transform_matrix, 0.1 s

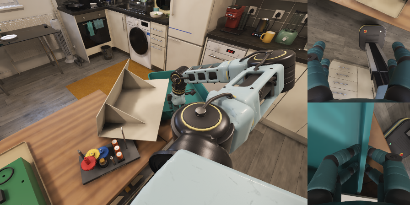R 199 -591 60, 0 0 -100, -65 76 0, 0, tips 19 -2 129, 19 10 130, -19 8 130, -19 -4 129. L 328 226 344, 0 0 -100, 0 -100 0, 112, tips 19 66 131, 19 -66 131, -19 -66 131, -19 66 131. Base. Head -65 44. Camera 86 -76 622, 30 -65 -70, -91 -42 0
right matrix: -0.763 -0.646 -0.001 0.199 -0.646 0.763 0.002 -0.591 -0.001 0.002 -1.000 0.060; gripper: 0.000; thumb: 0.019 -0.002 0.129; index: 0.019 0.010 0.130; middle: -0.019 0.008 0.130; ring: -0.019 -0.004 0.129
left matrix: 1.000 0.001 -0.001 0.328 0.001 -1.000 0.001 0.226 -0.001 -0.001 -1.000 0.344; gripper: 0.112; thumb: 0.019 0.066 0.131; index: 0.019 -0.066 0.131; middle: -0.019 -0.066 0.131; ring: -0.019 0.066 0.131
base: 0.000 0.000 0.000
head: -1.135 0.769

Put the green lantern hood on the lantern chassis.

right matrix: -0.746 -0.666 -0.002 0.202 -0.666 0.746 0.003 -0.588 -0.001 0.004 -1.000 0.061; thumb: 0.019 0.024 0.111; index: 0.019 -0.028 0.100; middle: -0.019 -0.029 0.101; ring: -0.019 0.031 0.100
left matrix: 1.000 0.001 -0.001 0.328 0.001 -1.000 0.000 0.226 -0.001 0.000 -1.000 0.344
